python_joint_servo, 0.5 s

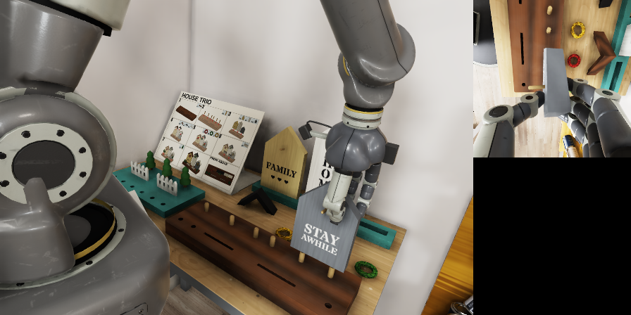R joints 0 17 -12 122 1 41 -46, 522 -68 203, 12 4 -99, 96 25 13, 18, tips 0 -23 175, 30 19 178, 0 19 178, -30 19 178. Torso joints 801. Base. Camera 41 -315 492, 60 71 -38, 78 -62 8
arm.servo_j([-0.004, 0.292, -0.208, 2.135, 0.025, 0.721, -0.802])
arm.gripper.move(0.018)
arm.move_thumb(0.000, -0.023, 0.175)
arm.move_index(0.030, 0.019, 0.178)
arm.move_middle(0.000, 0.019, 0.178)
arm.move_ring(-0.030, 0.019, 0.178)
torso.move(0.801)
base.move(0.000, 0.000, 0.000)

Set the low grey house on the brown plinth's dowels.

arm.servo_j([0.005, 0.315, -0.199, 2.141, 0.049, 0.689, -0.807])
arm.gripper.move(0.003)
arm.move_thumb(0.000, 0.002, 0.164)
arm.move_index(0.030, 0.006, 0.173)
arm.move_middle(0.000, 0.003, 0.172)
arm.move_ring(-0.030, 0.006, 0.173)
